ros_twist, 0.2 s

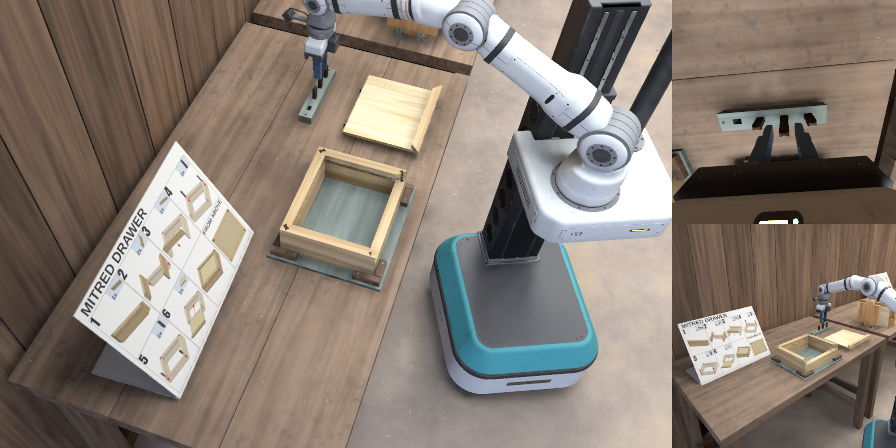R -346 -605 83, 0 1 -100, -91 41 0, 30. Base. Camera 1034 -730 1303, -58 8 -81, 9 100 3

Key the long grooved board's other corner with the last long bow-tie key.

twist: {linear: {x: -0.001, y: -0.001, z: 0.003}, angular: {x: 0.00, y: 0.00, z: 0.00}}
gripper: {position: 0.000}
cmd_vel: {linear: {x: 0.000, y: 0.000}, angular: {z: 0.00}}
